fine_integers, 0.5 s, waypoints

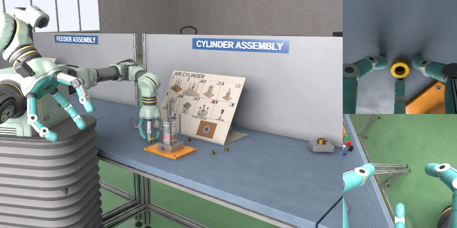R 444 -481 308, 66 -11 -75, -74 13 -67, 86, tips 0 -51 147, 45 25 147, -45 25 147. L 368 326 15, 0 0 -100, 77 64 0, 43, tips 0 30 147, 26 -15 146, -26 -15 146. Base. Camera 803 -1148 504, -22 94 -24, 97 22 -2
44377,-48074,30803,-16562,19675,-7483,8623,0,-5078,14655,4470,2518,14700,-4457,2531,14685,36765,32573,1465,-13384,-28414,15,4344,0,2984,14665,2560,-1517,14636,-2556,-1486,14647,0,0,0

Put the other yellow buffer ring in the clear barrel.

44411,-48056,30790,-16574,19679,-7492,8636,0,-5133,14665,4450,2502,14698,-4518,2534,14698,36773,32627,1279,-13364,-28397,19,3141,0,2257,14673,1988,-1212,14636,-2023,-1137,14650,-6,0,-4
